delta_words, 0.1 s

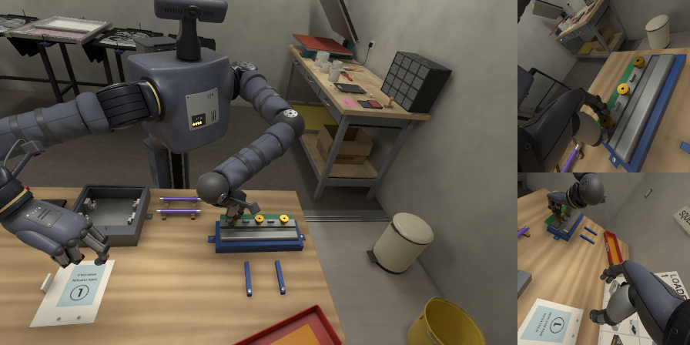R -282 470 295, 0 100 0, 100 0 -8, 62, tips 15 8 125, 24 86 125, 6 86 125, -10 40 66, -22 39 60. L 4 602 533, -1 100 0, -42 0 -91, 20, tips 16 -29 124, 24 -64 125, 7 -65 125, -10 -43 56, -22 -42 51. Base. Camera 670, 8 61 78, 99 -13 0

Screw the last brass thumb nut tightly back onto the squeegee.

R away 1 open 1t500500500i500500500m500500500r500500500l500500500 L left 1 up 2 ccw 1 open 2t500502500i500498500m500498500r500501500l500500500 B500500500
